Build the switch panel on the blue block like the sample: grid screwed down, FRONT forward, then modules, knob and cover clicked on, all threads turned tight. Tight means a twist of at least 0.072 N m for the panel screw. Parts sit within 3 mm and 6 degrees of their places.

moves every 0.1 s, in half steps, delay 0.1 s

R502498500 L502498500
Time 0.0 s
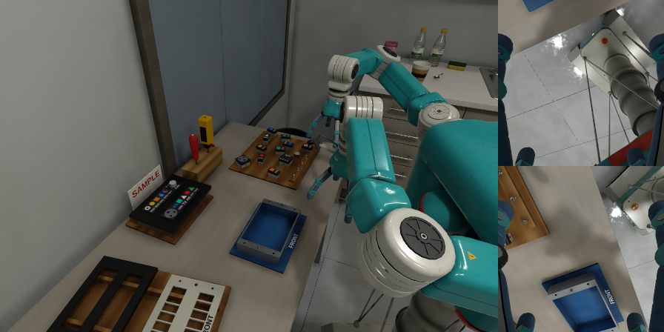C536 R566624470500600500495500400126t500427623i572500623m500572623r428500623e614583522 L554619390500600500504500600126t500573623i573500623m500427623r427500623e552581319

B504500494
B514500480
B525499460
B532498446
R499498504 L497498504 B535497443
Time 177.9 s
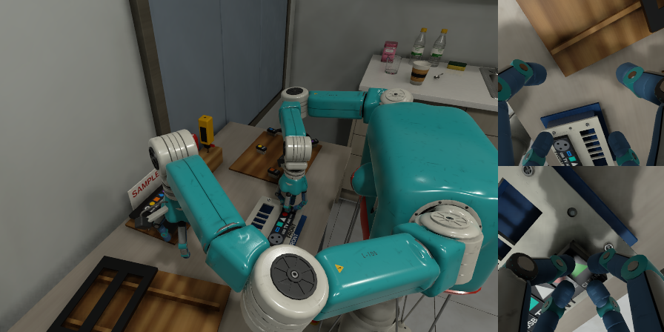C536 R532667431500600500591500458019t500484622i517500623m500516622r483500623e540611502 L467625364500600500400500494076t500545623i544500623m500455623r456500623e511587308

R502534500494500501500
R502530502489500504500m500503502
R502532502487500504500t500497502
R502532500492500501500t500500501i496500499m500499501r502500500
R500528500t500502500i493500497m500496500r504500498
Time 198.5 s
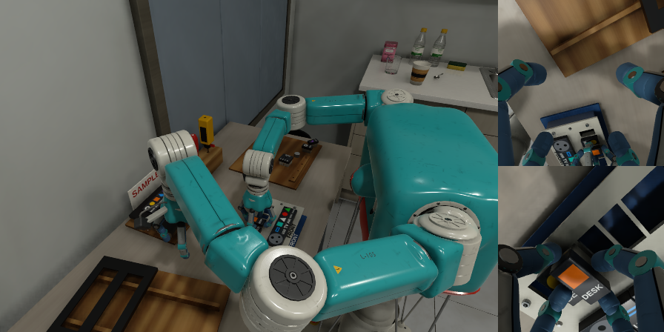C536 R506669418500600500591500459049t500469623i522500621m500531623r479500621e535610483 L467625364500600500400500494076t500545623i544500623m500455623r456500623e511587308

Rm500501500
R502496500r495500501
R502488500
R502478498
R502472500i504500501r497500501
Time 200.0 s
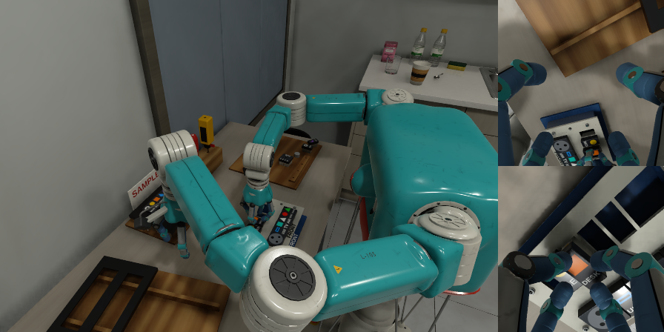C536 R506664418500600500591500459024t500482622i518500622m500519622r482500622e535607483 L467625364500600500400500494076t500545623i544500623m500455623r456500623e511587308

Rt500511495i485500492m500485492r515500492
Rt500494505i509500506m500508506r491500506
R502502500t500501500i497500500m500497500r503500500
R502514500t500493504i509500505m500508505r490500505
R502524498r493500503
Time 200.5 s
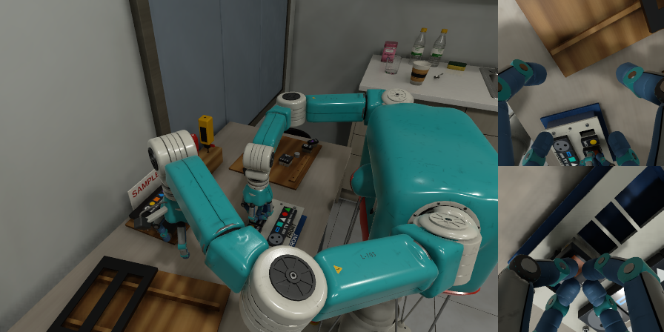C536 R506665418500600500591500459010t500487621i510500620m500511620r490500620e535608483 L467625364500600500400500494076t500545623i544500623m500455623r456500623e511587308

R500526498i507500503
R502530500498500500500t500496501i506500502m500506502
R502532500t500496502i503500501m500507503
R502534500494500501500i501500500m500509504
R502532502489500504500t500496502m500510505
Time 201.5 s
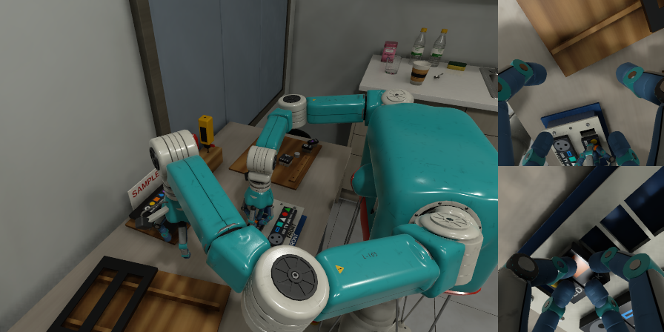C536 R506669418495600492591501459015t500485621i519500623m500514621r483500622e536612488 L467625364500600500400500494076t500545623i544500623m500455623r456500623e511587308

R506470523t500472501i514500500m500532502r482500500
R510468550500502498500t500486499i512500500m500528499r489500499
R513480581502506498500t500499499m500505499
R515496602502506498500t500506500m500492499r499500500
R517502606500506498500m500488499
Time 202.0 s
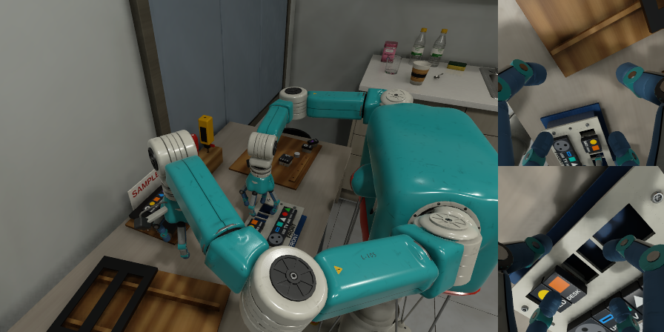C536 R508664431497600493590500456068t500462623i533500623m500544624r466500623e538609498 L467625364500600500400500494076t500545623i544500623m500455623r456500623e511587308

R517502606500506498500
R517500604502504500500
R517500606502504498500
R517502606502506498500
R517502606502506498500
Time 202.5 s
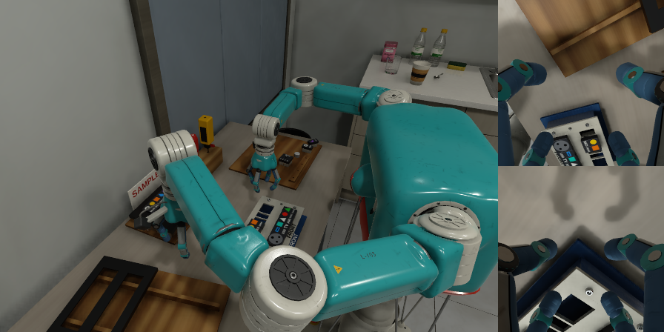C536 R512665463497600494587500452055t500466624i533500623m500534623r466500623e554608525 L467625364500600500400500494076t500545623i544500623m500455623r456500623e511587308

R517502606500506498500
R515500606500506498500
R515500604502506500500
R517502604502506500500
R517502604502506498500
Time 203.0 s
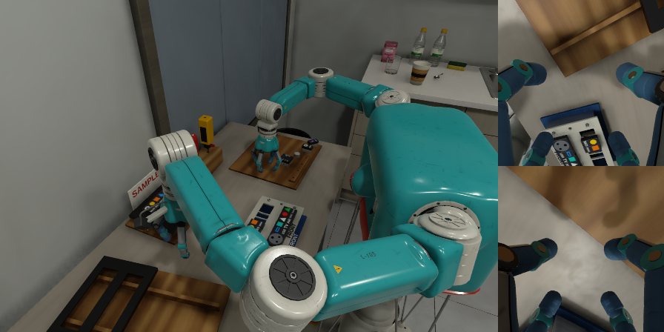C536 R516666489498600496585500447055t500466624i533500623m500534623r466500623e568606538 L467625364500600500400500494076t500545623i544500623m500455623r456500623e511587308

R515502604500506498500
R515502604e558480528
R517502606502504500500
R517500606502506500500
R517502606502506498500
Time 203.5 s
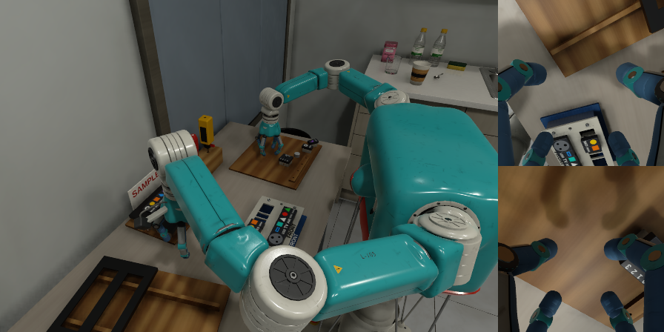C536 R521668520499600497582500443055t500466624i533500623m500534623r466500623e587601548 L467625364500600500400500494076t500545623i544500623m500455623r456500623e511587308

R515502604502506498500
R515502604502506500500
R515500604502506500500
R517502606500506500500
R515502604502506500500
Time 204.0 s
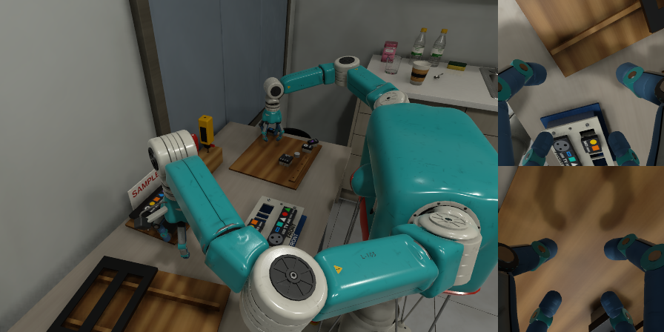C536 R525668546499600499579500439055t500466624i533500623m500534623r466500623e595599550 L467625364500600500400500494076t500545623i544500623m500455623r456500623e511587308

R515502602502506500500
R514500598502504498500
R513504579502504498500
R507510552
R504510527
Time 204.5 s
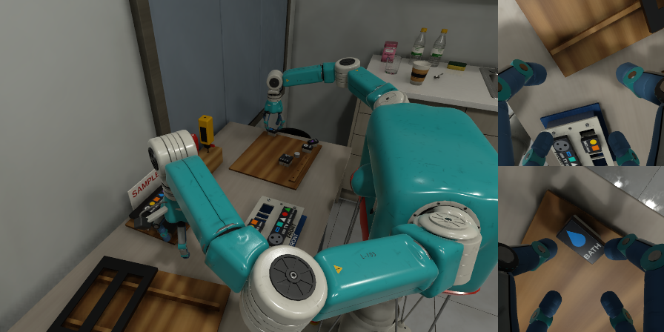C536 R529670572500600500576500435055t500466624i533500623m500534623r466500623e596602550 L467625364500600500400500494076t500545623i544500623m500455623r456500623e511587308

hold
R502498500
hold
hold
R500504502500496500500t500502499i499500500m500498500r501500500
R499510504500490500500
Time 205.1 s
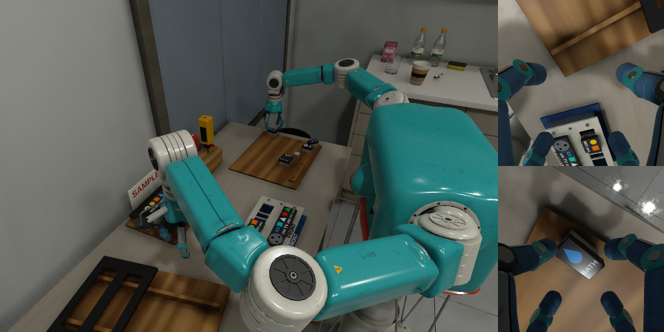C536 R529672573500600500577500436054t500466623i533500623m500534623r467500623e595602550 L467625364500600500400500494076t500545623i544500623m500455623r456500623e511587308

R499516504500490500500t500501500
R502518502
R502516500
R502514500
R500508498
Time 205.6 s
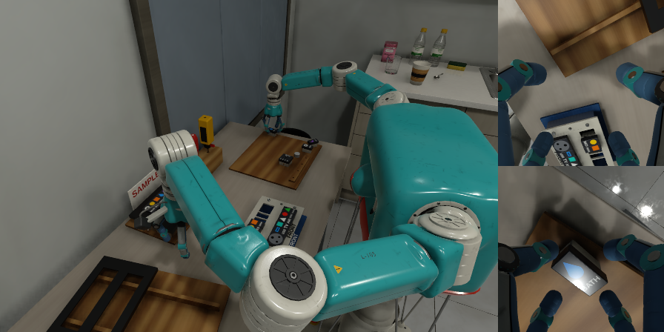C536 R529677574501600500580500440052t500467623i533500623m500532623r467500623e594605550 L467625364500600500400500494076t500545623i544500623m500455623r456500623e511587308

hold
hold
Rt500505500i496500500m500496500r504500500
Ri495500500m500491500r505500500
Rt500506500i495500500m500496500r505500500
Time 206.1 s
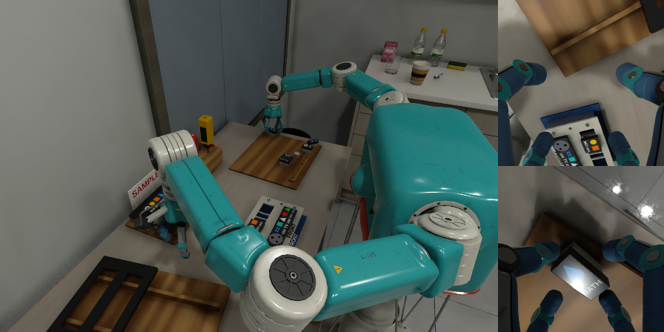C536 R529677573501600500580500440045t500471623i530500623m500529623r470500623e594605550 L467625364500600500400500494076t500545623i544500623m500455623r456500623e511587308

Rt500506500i495500500m500496500r505500500
Rt500501500i495500500m500501500r505500500
Rt500502499i499500500m500498500r501500500
Rt500505498i495500498m500492498r505500498
Rt500506498
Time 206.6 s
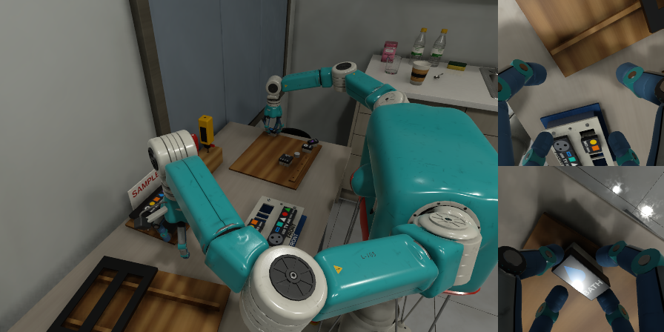C536 R529677573501600500580500440043t500473624i525500623m500529624r475500623e594605550 L467625364500600500400500494076t500545623i544500623m500455623r456500623e511587308

R502494500r504500498
R502478500
R501460492500498502500r501500500
R498452465e511470504
R495454436500498500500e508470501
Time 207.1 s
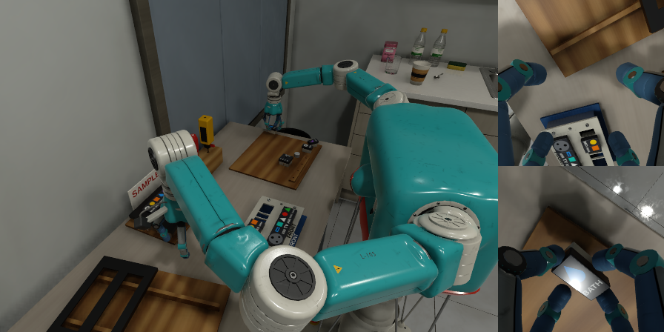C536 R528671570500600500580500440041t500473623i521500621m500528623r479500621e596601550 L467625364500600500400500494076t500545623i544500623m500455623r456500623e511587308

R493468412500496498500e504480501
R491484399500496500500e498490500
R490492393500496500500e492492497
R488492390500494500500e482500497
R488490392e479506494
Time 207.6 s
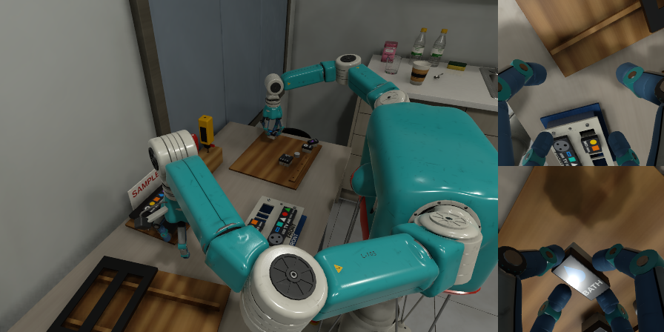C536 R525667544500600500583500444041t500473623i521500621m500528623r479500621e595598550 L467625364500600500400500494076t500545623i544500623m500455623r456500623e511587308

R488490392500496500500e469504493 Le502496498
R490494393500494500500
R488490392
R488488392500496500500
R490490393500496500500
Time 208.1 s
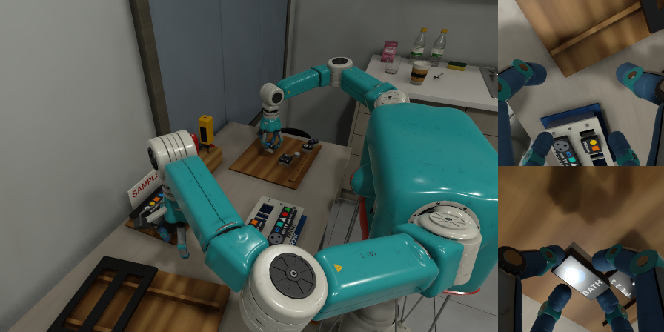C536 R521665515500600500585500447041t500473623i521500621m500528623r479500621e584600547 L467625364500600500400500494076t500545623i544500623m500455623r456500623e511587308

R490490393500494500500
R488492392
R488492392500496500500
R488492392500496500500
R490490393500494500500
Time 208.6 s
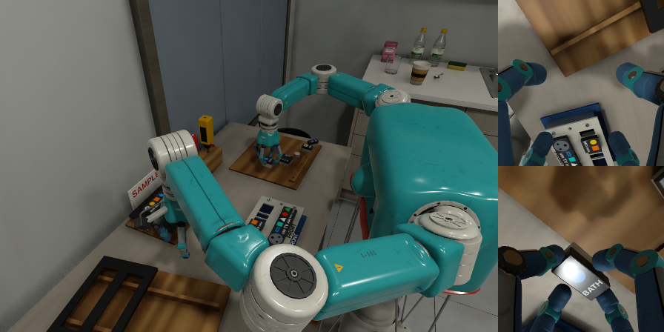C536 R517663486500600500587500450041t500473623i521500621m500528623r479500621e566604537 L467625364500600500400500494076t500545623i544500623m500455623r456500623e511587308

R489490395500494500500
R488492390500496500500
R488492392500496500500
R490492393500496502500e438500421
R489490395500496502500e445496420
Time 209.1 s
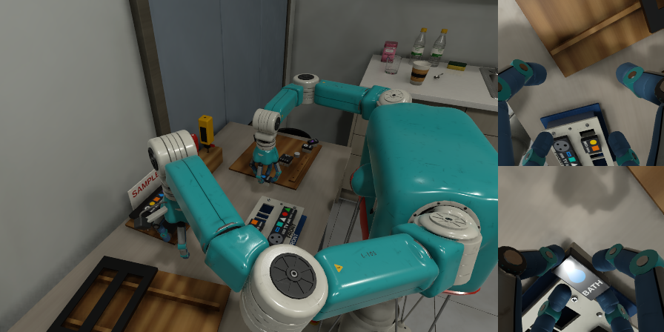C536 R513662457500600500589500454041t500473623i521500621m500528623r479500621e549606519 L467625364500600500400500494076t500545623i544500623m500455623r456500623e511586308

R490490391500496500500
R490492393500494500500
R489492399
R490492405500496502500
R494496428
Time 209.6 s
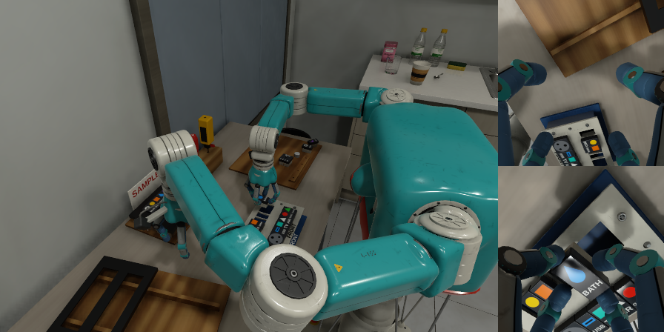C536 R509660430500600500591500458041t500473623i521500621m500528623r479500621e537605495 L467625364500600500400500494076t500545623i544500623m500455623r456500623e511586308

R496500453500498500500
R499504480
R501506494
R502506500
R502506500
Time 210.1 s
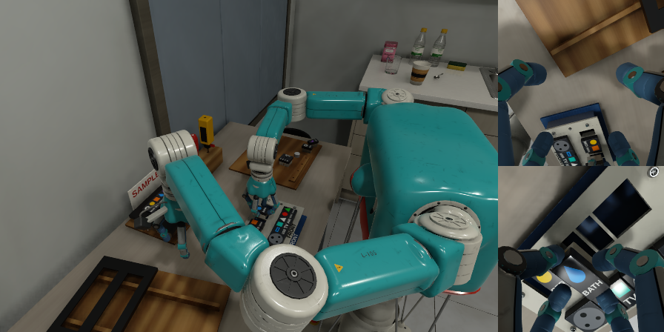C536 R508661423500600500591500459041t500473623i521500621m500528623r479500621e536606489 L467625364500600500400500494076t500545623i544500623m500455623r456500623e511586308

hold
hold
hold
R498504500
R498510500m500492497
R500514500
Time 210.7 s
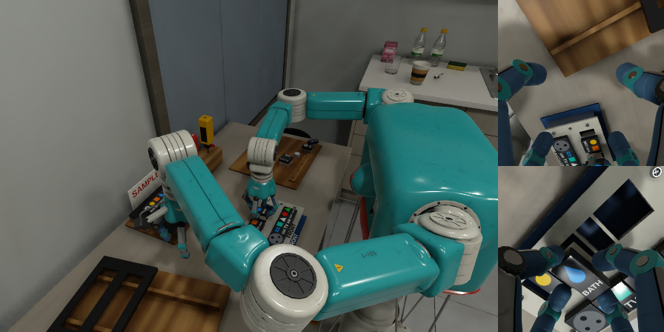C536 R508663423500600500591500459041t500473623i521500621m500528623r479500621e536607489 L467625364500600500400500494076t500545623i544500623m500455623r456500623e511586308

R500516500
R500516498
R502514498
hold
R502500500
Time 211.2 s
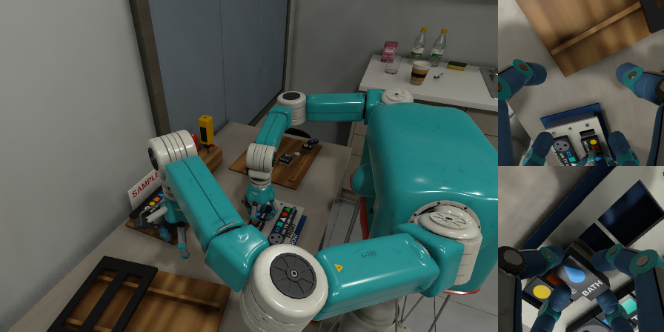C536 R508668423500600500591500459041t500473623i521500621m500527623r479500621e536610489 L467625364500600500400500494076t500545623i544500623m500455623r456500623e511586308

hold
hold
R502502500t500512496i490500496m500483494r509500496
R502504500i488500495m500482493r512500495
Rt500504499i498500499m500494498r502500499
Rt500499500i506500502m500501500r494500502
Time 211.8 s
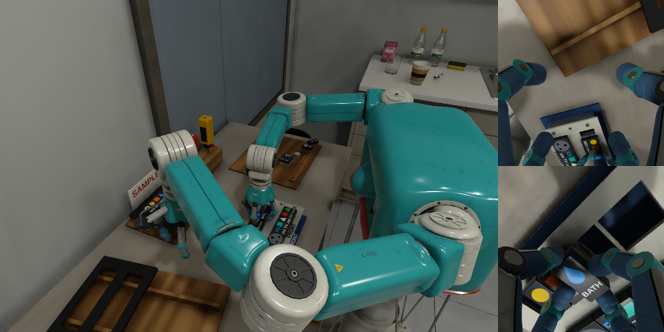C536 R508668423500600500591500459040t500474623i516500620m500527623r484500619e536610489 L467625364500600500400500494076t500545623i544500623m500455623r456500623e511586308

Rt500497500i507500502m500503500r493500502
Rt500496500i507500502m500504501r493500502
Rt500496500i506500501m500504500r494500501
Ri504500500m500502500
Rt500499500m500499500r495500501
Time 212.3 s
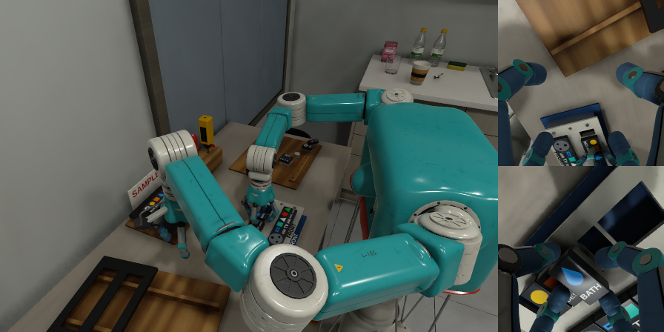C536 R508669423500600500591500459049t500469624i525500622m500531623r477500621e536610489 L467625364500600500400500494076t500545623i544500623m500455623r456500623e511586308

Rm500499500
R502488498r496500501
R502478498
R502472500i502500501r497500501
R502476502i503500501r497500501
R502484502i504500501
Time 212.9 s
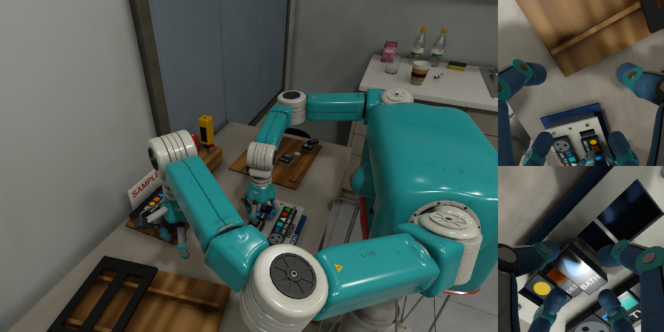C536 R508665423500600500591500459049t500468624i527500622m500531623r472500623e536608489 L467625364500600500400500494076t500545623i544500623m500455623r456500623e511586308

Rt500501500i503500501r498500500
hold
Rt500505499i497500500m500496500r504500500
Rt500513499i489500500m500488500r511500500
Rt500513500i489500500r511500500
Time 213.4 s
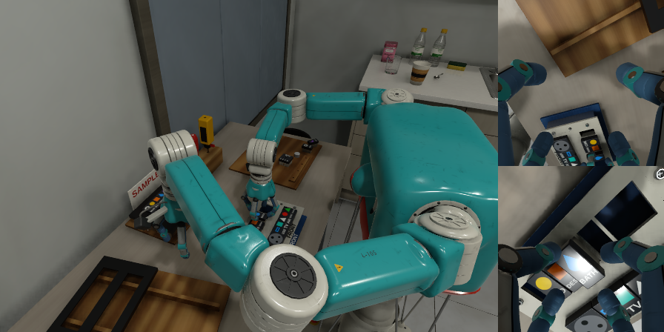C536 R508664423500600500591500459040t500474623i527500623m500527623r473500623e536607489 L467625364500600500400500494076t500545623i544500623m500455623r456500623e511586308

Rt500504499i495500499m500495499r505500499
Rt500514493i478500489m500478489r522500489
Rt500502499i497500499m500496499r503500499
Rt500513495i483500492m500483492r517500492
Rt500496504i507500505m500507505r493500505
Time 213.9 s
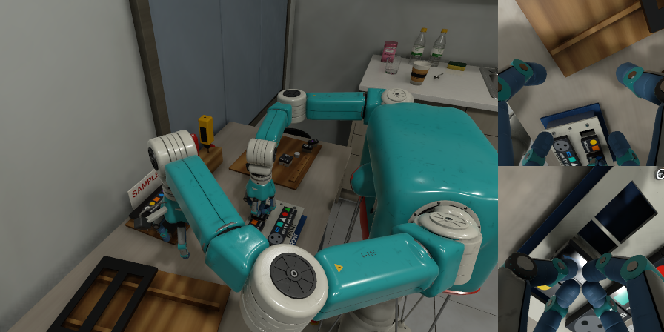C536 R508664423500600500591500459010t500487620i511500619m500510619r489500619e536607489 L467625364500600500400500494076t500545623i544500623m500455623r456500623e511586308

Rt500504499i494500498m500493498r507500498
Rt500493504i509500505m500509505r491500505
R502498500t500495502
R502508500
R500520500
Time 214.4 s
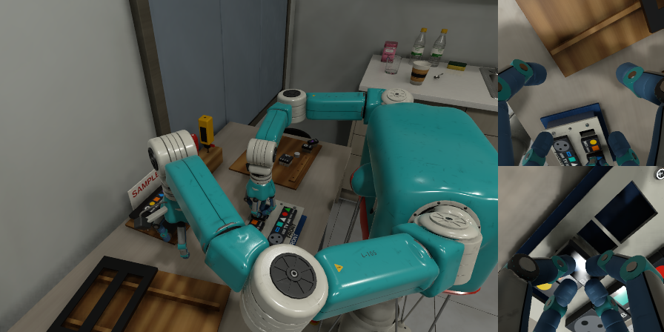C536 R508664423500600500591500459018t500484623i515500622m500515623r485500622e536607489 L467625364500600500400500494076t500545623i544500623m500455623r456500623e511586308

R500526498
R500532500
R500532500498500502500
R502534500496500501500m500503502
R502534500489500502500t500499501
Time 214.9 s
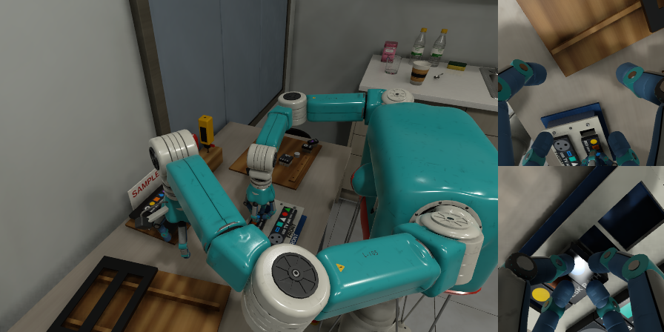C536 R508669423499600499591501459018t500484622i517500623m500515621r484500622e536610489 L468625364500600500400500494076t500545623i544500623m500455623r456500623e511586308

R502532502487500504500i499500500m500503502r499500501
R502532502491500503500t500502499i493500497m500497499r505500498
R502528500t500504499i490500496m500494498r508500497
R502512500t500501500i495500497m500496499r504500498
R506494501t500495502i503500500m500505502r494500501
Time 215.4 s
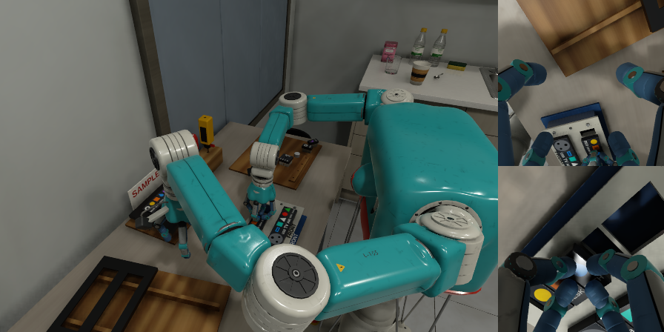C536 R507669424495600492591501458012t500486620i515500622m500512620r489500620e537612493 L467625364500600500400500494076t500545623i544500623m500455623r456500623e511587308

R514476514500496498500t500483503i516500502m500519504r480500503
R522464536500492500500t500480502i519500502m500521503r479500503
R535472567500488500500t500487501
R546492589502484498500
R550502598502482498500m500503500
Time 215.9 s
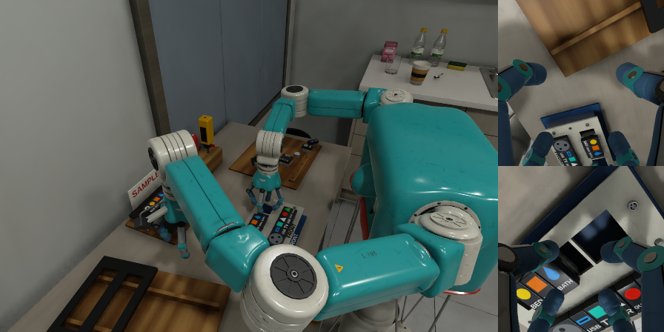C536 R513664434496600493594501465051t500467623i531500623m500532623r469500623e540609502 L467625364500600500400500494076t500545623i544500623m500455623r456500623e511586308

R552502600502482500500
R552502598502482500500
R552502600504482501500
R550502600504482499500
R550502598502482498500
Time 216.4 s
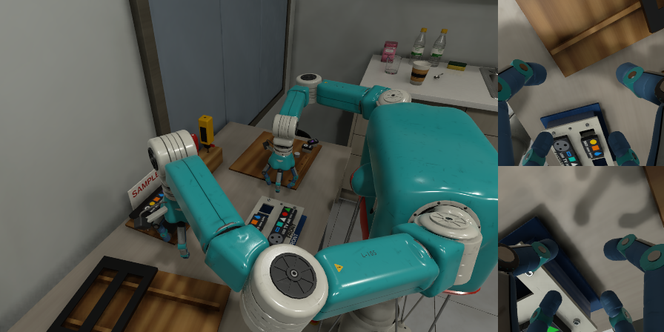C536 R527665461497600495598502481053t500467623i533500623m500533623r467500623e555608527 L467625364500600500400500494076t500545623i544500623m500455623r456500623e511586308

R550502598502482498500
R552502598502482500500
R552502598502482500500e604464556
R552502600502482498500
R550502598502482498500
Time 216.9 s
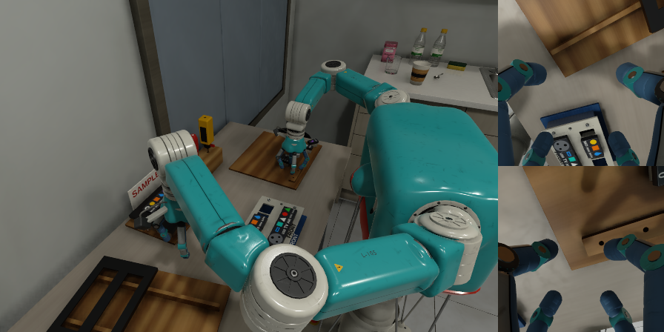C536 R542666490498600496600502500053t500467623i533500623m500533623r467500623e586599547 L467625364500600500400500494076t500545623i544500623m500455623r456500623e511586308

R552504600502482498500
R552502598502482500500
R550502598502482500500
R550502598502482500500
R550502598502482498500
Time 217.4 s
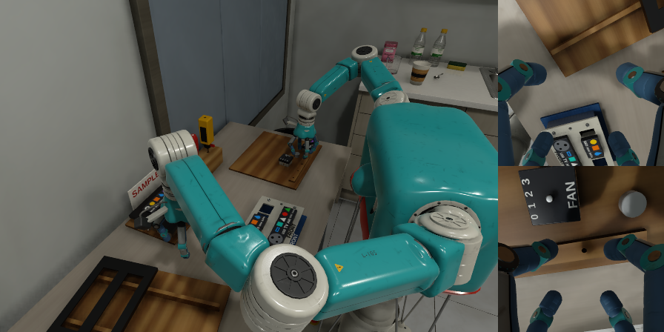C536 R556668516499600498599502516053t500467623i533500623m500533623r467500623e615588550 L467625364500600500400500494076t500545623i544500623m500455623r456500623e511586308

R550502600502480498500
R550504598500480498500
R549504593500482500500
R544504587502484500500
R534508563502488500500
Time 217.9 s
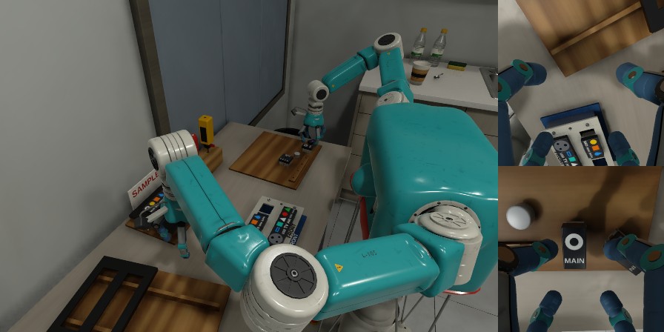C536 R569669542500600500595500532053t500467623i533500623m500533623r467500623e630577545 L467625364500600500400500494076t500545623i544500623m500455623r456500623e511586308

R520510538502492500500
R509508518
hold
hold
hold
hold
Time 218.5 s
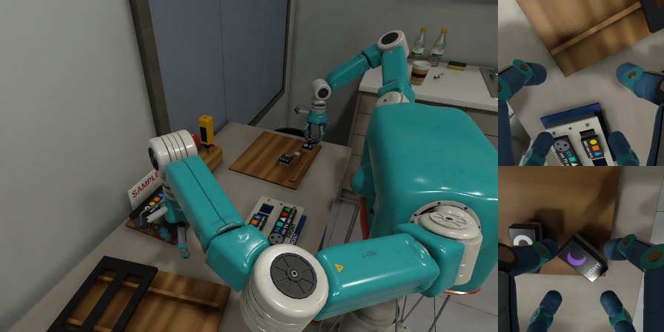C536 R572671547500600500593500535053t500467623i533500623m500533623r467500623e631576545 L467625364500600500400500494076t500545623i544500623m500455623r456500623e511586308

hold
hold
R500498498
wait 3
R502508502500496500500t500501500i499500500m500499500r501500500
R503518507500492500500
R501524504
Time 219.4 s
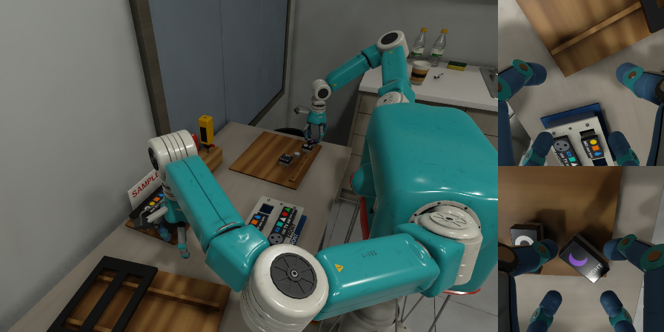C536 R572672547500600500593500537053t500467623i533500623m500533623r467500623e631577545 L467625364500600500400500494076t500545623i544500623m500455623r456500623e511586308

R502524502500496500500
R502514500
R502502500500500500500
hold
Rt500505500i496500500m500496500r505500500
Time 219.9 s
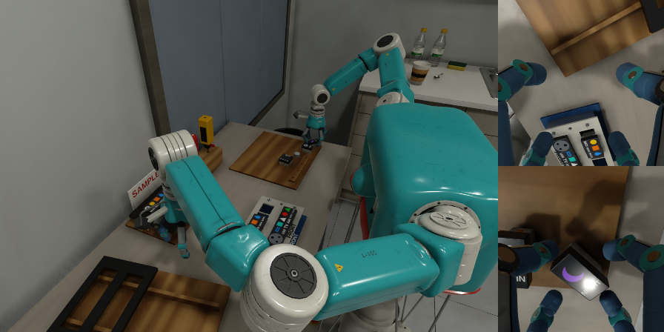C536 R572676548500600500592500540052t500468623i532500623m500533623r468500623e629579546 L467625364500600500400500494076t500545623i544500623m500455623r456500623e511586308

Rt500506500i495500500m500495500r506500500
Rt500506500i495500500m500495500r506500500
Rt500506500i495500500m500495500r506500500
Rt500501500i495500500m500499500
Rt500503499i497500499m500495499r504500499
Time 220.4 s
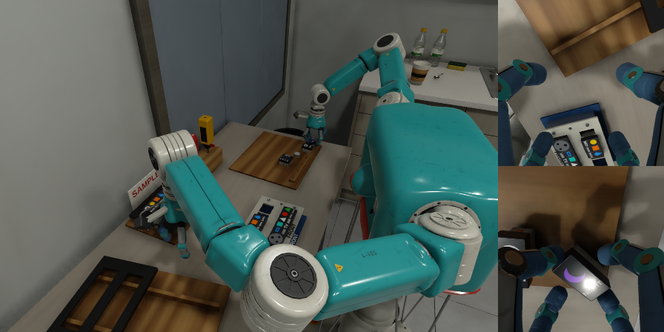C536 R572676548500600500592500539042t500474624i526500623m500529624r475500624e629579546 L467625364500600500400500494076t500545623i544500623m500455623r456500623e511586308

R500496500t500505498i496500498m500492497r505500498
R500480500
R499462496t500507498i496500499m500491498r504500499
R492444476500504500500m500492498
R481440454500510500500r502500499
R467456432500514500500
